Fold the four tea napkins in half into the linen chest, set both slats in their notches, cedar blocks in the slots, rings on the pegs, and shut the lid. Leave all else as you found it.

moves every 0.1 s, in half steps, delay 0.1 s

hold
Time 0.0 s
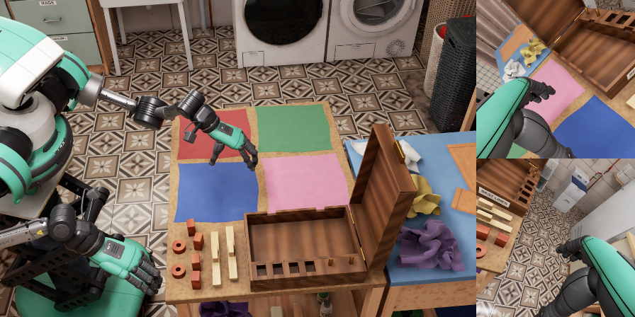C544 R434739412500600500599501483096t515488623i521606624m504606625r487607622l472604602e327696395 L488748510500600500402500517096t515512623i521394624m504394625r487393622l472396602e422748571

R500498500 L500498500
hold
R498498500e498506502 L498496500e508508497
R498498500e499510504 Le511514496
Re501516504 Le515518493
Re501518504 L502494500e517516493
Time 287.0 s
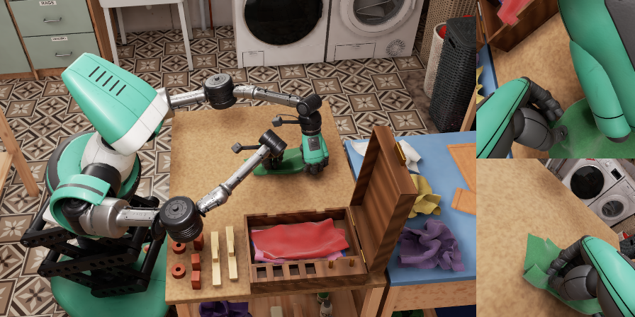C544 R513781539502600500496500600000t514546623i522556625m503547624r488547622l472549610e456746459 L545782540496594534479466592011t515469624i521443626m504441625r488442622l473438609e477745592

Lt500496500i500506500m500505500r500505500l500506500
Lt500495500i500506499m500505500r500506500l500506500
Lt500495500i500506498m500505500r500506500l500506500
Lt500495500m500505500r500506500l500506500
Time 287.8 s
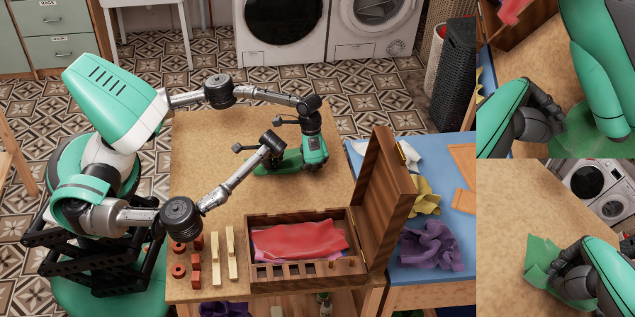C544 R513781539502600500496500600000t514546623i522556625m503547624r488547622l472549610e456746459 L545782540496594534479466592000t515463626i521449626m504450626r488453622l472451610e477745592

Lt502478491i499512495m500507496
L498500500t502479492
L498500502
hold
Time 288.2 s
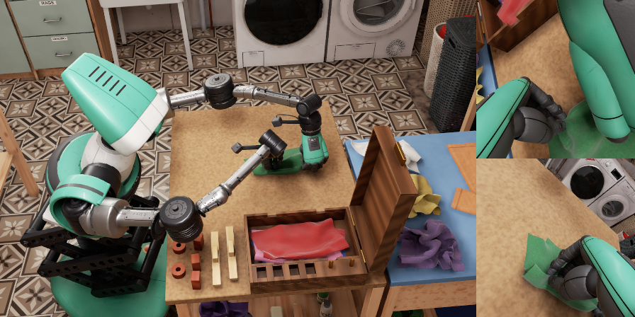C544 R513781539502600500496500600000t514546623i522556625m503547624r488547622l472549610e456746459 L545782540496594534479466592000t515460625i523449626m503451625r488453622l472451610e477745592

L498502502
hold
L500502502
L500502502
L498504502
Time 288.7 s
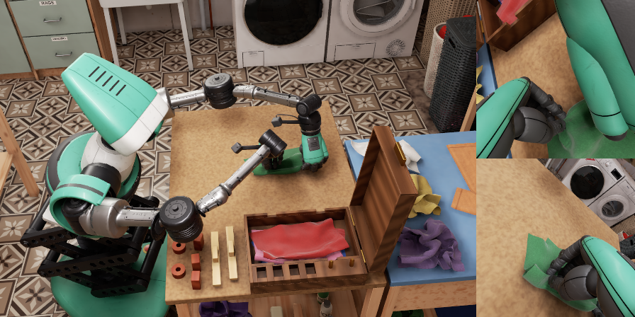C544 R513781539502600500496500600000t514546623i522556625m503547624r488547622l472549610e456746459 L545782540496594534479466592000t516460625i523449626m503451625r488453622l472451610e477745593

L499504504
hold
L500502502
L500504502
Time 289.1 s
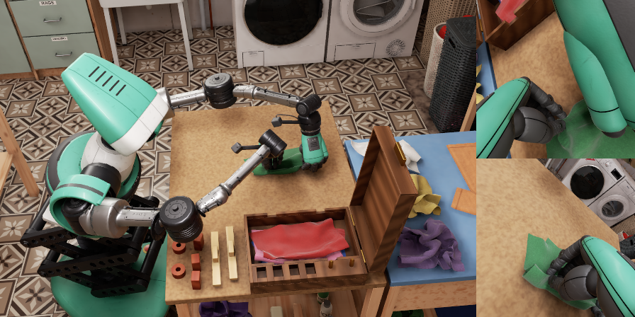C544 R513781539502600500496500600000t514546623i522556625m503547624r488547622l472549610e456746459 L545783541496594534479466591000t516460625i523448626m503451625r488453622l472451610e477745593

hold
hold
L498500500
hold
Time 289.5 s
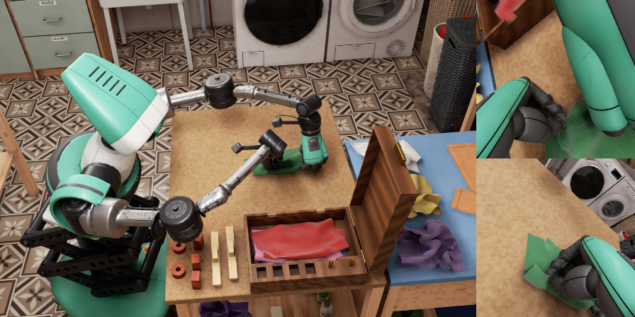C544 R513781539502600500496500600000t514546623i522556625m503547624r488547622l472549610e456746459 L545783541496594534479466591000t516460625i523448626m503452625r488453622l472451610e477746594

hold
hold
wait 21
R498494502 L500492502
R499490506 L500486502
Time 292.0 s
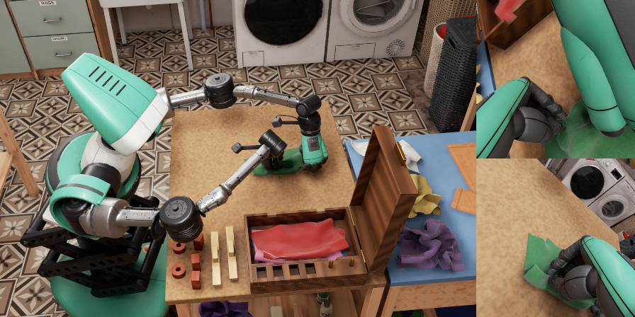C544 R513781539502600500496500600000t514546623i522556625m503547624r488547622l472549610e456746459 L545783541496594534479466591000t516460625i523448626m503452625r488453622l472451610e477745594

R499486508 L499484504498502498500
R499484506 L499484504496504499500
R497484507 L499484504493504497500
R497482509 L499484504493504497500
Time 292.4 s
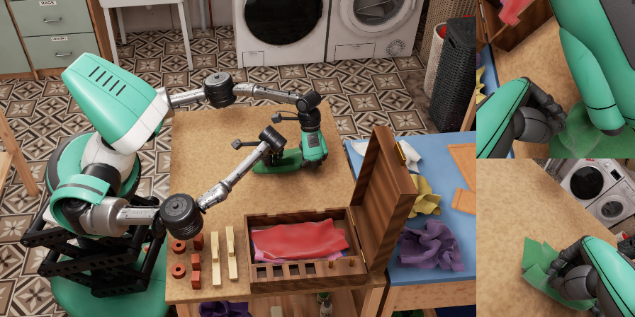C544 R513778540502600500496500600000t514546623i522556625m503547624r488547622l472549610e456745461 L545780542497595532480468593000t516460625i523448626m503452625r488453622l472451610e477745594

R499480508 L499484506491506497500
R499480508 L499482506491506496500
R499480506 L499482508491506496500
R499476506 L497480507491506496500
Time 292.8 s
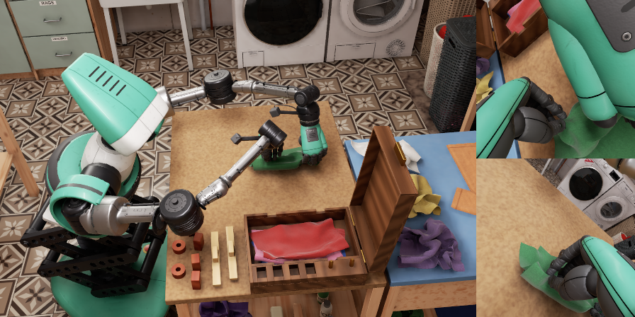C544 R513774542502600500496500600000t514546623i522556625m503547624r488547622l472549610e457743463 L545776543502597526483475595000t516460625i523448626m503452625r488453622l472451610e476745599

R499474504 L497480507491506496500
R497474505500500498500 L499478506491506496500
R499476504 L499476506491506496500
R499474504 L499472506491506494500
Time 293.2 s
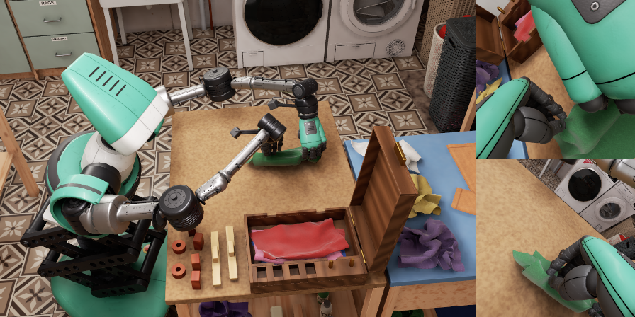C544 R513769543503600500496500600000t514546623i522556625m503547624r488547622l472549610e456742464 L545773544505598520487481597000t516460625i523448626m503452625r488453622l472451610e476745602

R499474504e496478511 L497472507490506492500
R499474504e496480511 L497472507490506492500
R499474504500500498500 L497472507491506494500
R499474504500498498500 L499472506493506493500
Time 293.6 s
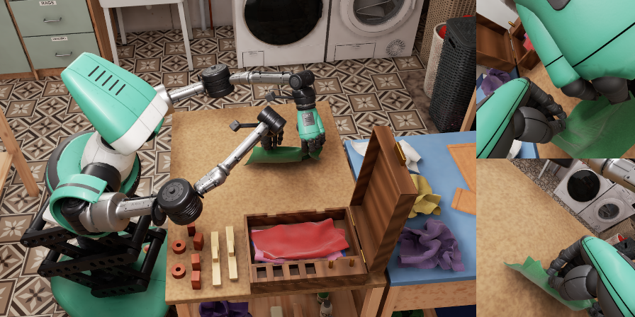C544 R513764544503600500496500600000t514546623i522556625m503547624r488547622l472549610e456738467 L544767545512598513490488599000t516460625i523448626m503452625r488453622l472451610e475744606

R500474500 L499472506493504493500
R498474498 L499472504491504494500
R497474496 L498472502493504493500e494490511
R500476498500500498500 L498470498495502493500
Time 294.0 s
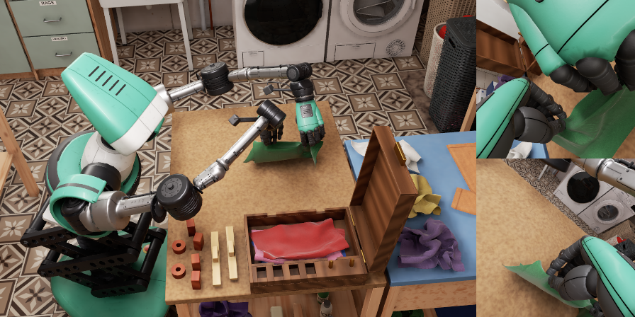C544 R513758544504600500495500600000t514546623i522556625m503547624r488547622l472549610e455735469 L545760546517598506493495600000t516460625i523448626m503452625r488453622l472451610e474743609

R500478498 L497470496497500492500
R500476498 L499470496497500492500
R498478498500498500500 L500474498499500492500
R498480498 L498476498499500494500
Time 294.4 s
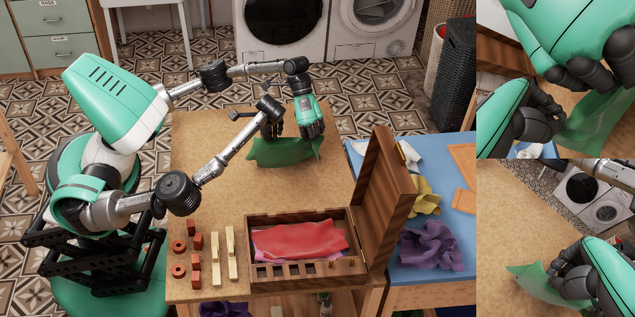C544 R513753544505600500495500600000t514546623i522556625m503547624r488547622l472549610e455733471 L545755545523597504493498600000t516460625i523448626m503452625r488453622l472451610e473741610

R499482496 L498476498497500494500
R499484496 L500478498497500494500
R500484498500500498500 L500480498
R498486500 L498484498499502496500
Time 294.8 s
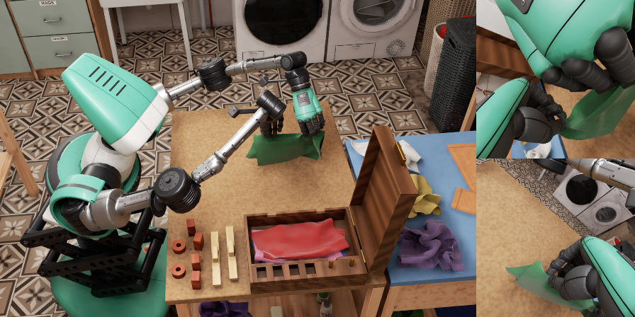C544 R513750543505600500494500600000t514546623i522556625m503547624r488547622l472549610e454732472 L545751545526597502493499600000t516460625i523448626m503452625r488453622l472451610e472740610

L498490498
L500496500500500498500
hold
hold
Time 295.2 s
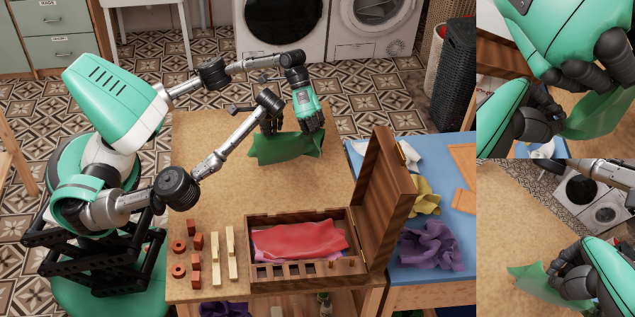C544 R513749543505600500494500600000t514546623i522556625m503547624r488547622l472549610e454732472 L545749545528596502494500600000t516460625i523448626m503452625r488453622l472451610e472739610

hold
hold
hold
hold
hold
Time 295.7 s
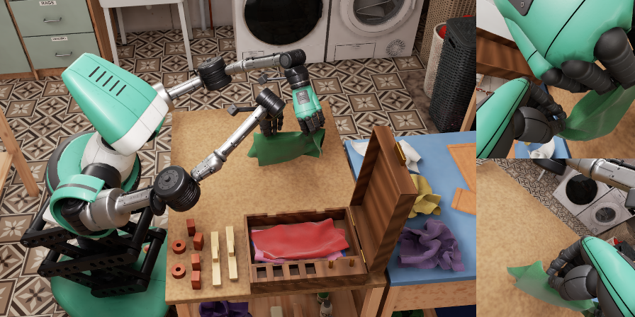C544 R513749543505600500494500600000t514546623i522556625m503547624r488547622l472549610e454732472 L545749545528596502494500600000t516460625i523448626m503452625r488453622l472451610e472739610

hold
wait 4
R499498506 L499498506
R499498514 L499498514
R498498521e497492517 L498498521498502500500
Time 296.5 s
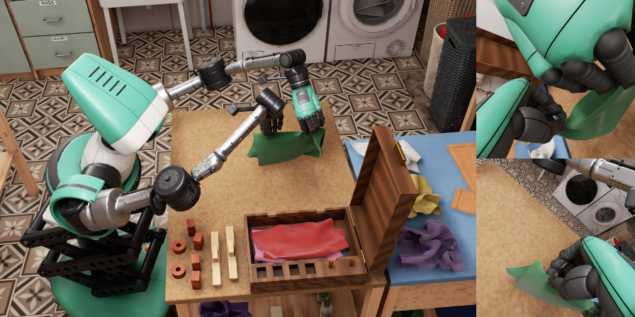C544 R513749544505600500494500600000t514546623i522556625m503547624r488547622l472549610e454731474 L545749546528596502494500600000t516460625i523448626m503452625r488453622l472451610e472739611

R498498525e493486518 L498498525
R497498527500502500500e493490518 L498496525500502500500
R497498527e493490520 L496494525
R499504527500502500500 L499502529500502500500
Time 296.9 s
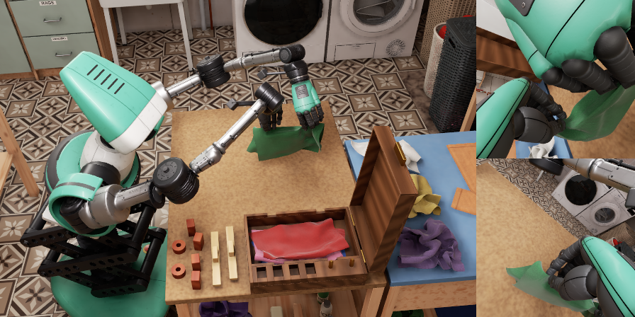C544 R512749549505600500495500600000t514546623i522556625m503547624r488547622l472549610e453729477 L544748550528596501495500600000t516460625i523448626m503452625r488453622l472451610e471739613

R501494528 L499494529
R496506523500502500500 L495508519498502502500
R496514513 L497518509499500504500
R498526500500500502500 L499528496501500506500
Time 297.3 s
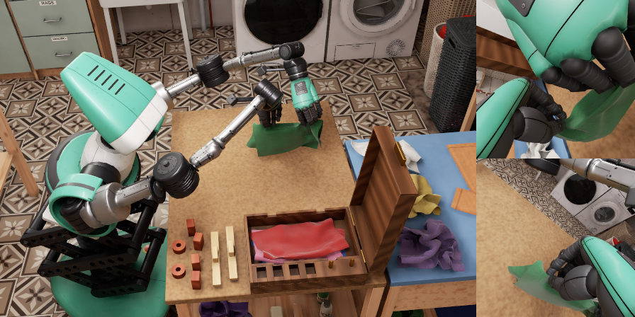C544 R512750554505600500496501600000t514546623i522556625m503547624r488547622l472549610e453729481 L544749555527596500497501600000t516460625i523448626m503452625r488453622l472451610e470741616

R499532492501500504500 L500532490501500506500
R499532484 L499530484501500504500
R498528480 L498528478501500504500
R497528474 L497528474499500504500
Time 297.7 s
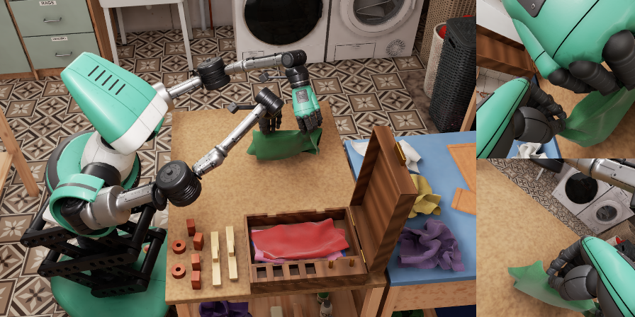C544 R512756552503600500496500600000t514546623i522556625m503547624r488547622l472549610e455732477 L544756553523597500496501600000t516460625i523448626m503452625r488453622l472451610e471743616

R497528474 L499528474499500504500
R499530474 L500528476499500504500
R500528476 L500528476501500504500e504504491
R499528474500500502500 L500528476499500504500e506504491
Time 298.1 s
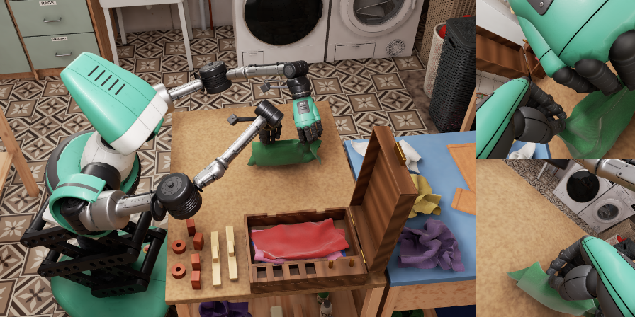C544 R512763546503600500496500600000t514546623i522556625m503547624r488547622l472549610e455736468 L544763547520598500496501600000t516460625i523448626m503452625r488453622l472451610e472746614

R499528474 L499528474499500504500
R499530474500500502500 L501528473499500504500
R499528474 L502528475501500504500
R497526474500500502500 L500526476501500506500
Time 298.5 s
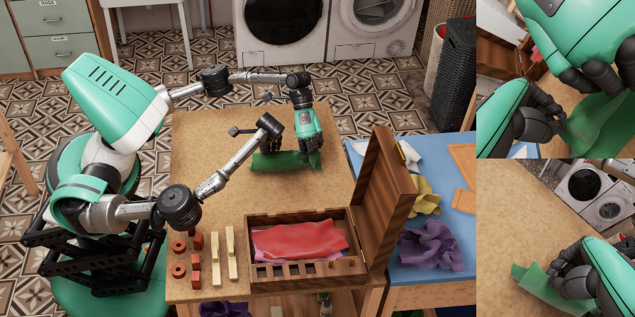C544 R512770541502600500496500600000t514546623i522556625m503547624r488547622l472549610e455740461 L544769541516599500496501600000t516460625i523448626m503452625r488453622l472451610e474748611

R497524474 L499524472499500506500
R499524472 L499522472499500506500
R501522471 L499522474499500506500
R499522472e493504475 L501520473499500506500
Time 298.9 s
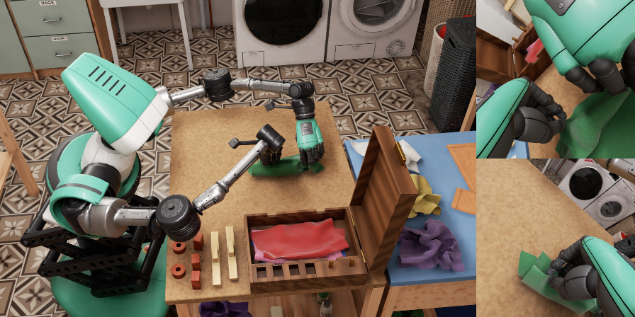C544 R512774535502600500496500600000t514546623i522556625m503547624r488547622l472549610e455743457 L544774536512599500496501600000t516460625i523448626m503452625r488453622l472451610e475750607

R499520474 L501520473499500506500
R499514472 L499516472
R499512472 L499512472500500502500
R499508474 L499510474500500502500
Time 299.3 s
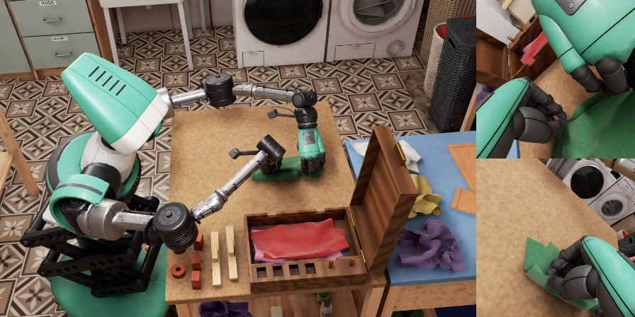C544 R512779529502600500496500600000t514546623i522556625m503547624r488547622l472549610e453745451 L544778530508600499496501600000t516460625i523449626m503452625r488453622l472451610e477751601

R498508476 L500510476500500502500
R498508476 L500508478500500502500
R498508478 L500506478
R500508480 L498506480498500502500
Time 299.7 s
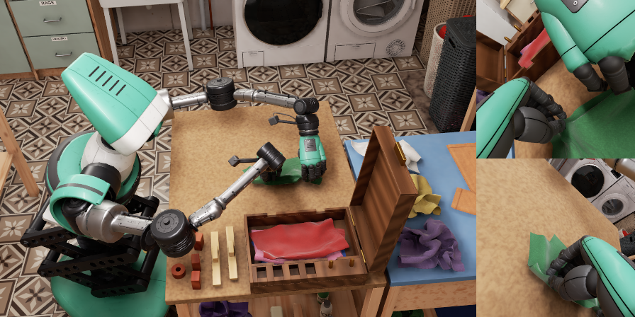C544 R511780524502600500496500600000t514546623i522556625m503547624r488547622l472549610e452746448 L544780525506600500496501600000t516460625i523449626m503452625r488453622l472451610e478752598

R501506484 L499506484e502496487
R500502490 L500502490
L499498496
hold
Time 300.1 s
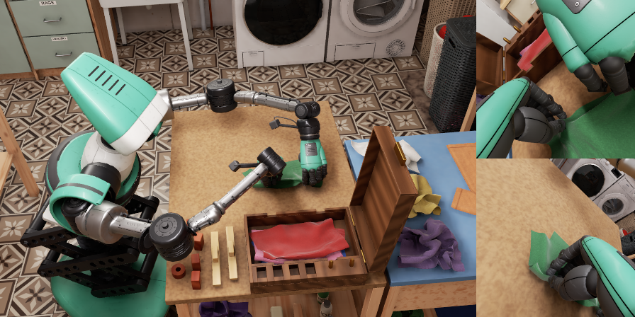C544 R512781521502600500496500600000t514546623i522556625m503547624r488547622l472549610e451747446 L544781522505600499496501600000t516460625i523449626m503452625r488453622l472451610e478751595

hold
hold
R498500500 Lm502504498
Lt501489496i498505498m501498499r499494500l499495500
Lt500504499i499492500m501489500r499485500l498488501
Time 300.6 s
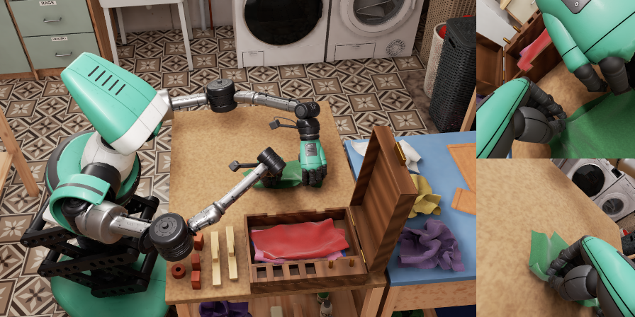C544 R511782522502600500496500600000t514546623i522556625m503547624r488547622l472549610e451747446 L544781522505600499496501600000t516460625i523449626m503452625r488453622l472451610e478751595

Lt499514500i499484500m500485500r499479500l499478500
Lt500517500i499483499m500483500r500484500l501484500
Ll501492499
Lt500505500i499496500r501497500l501497499
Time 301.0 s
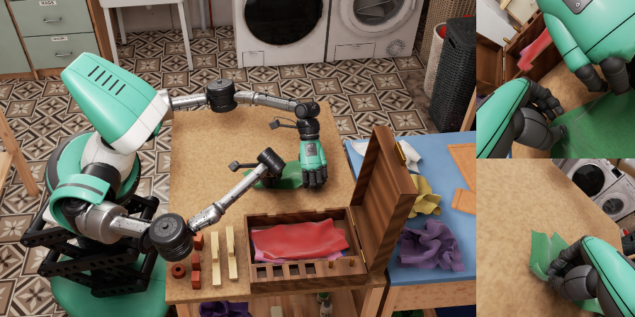C544 R511782521502600500496500600000t514546623i522556625m503547624r488547622l472549610e451747445 L544781522505600499496501600020t515471624i522435626m504436625r487434622l471431610e478751595

hold
hold
L500496500
L500494500
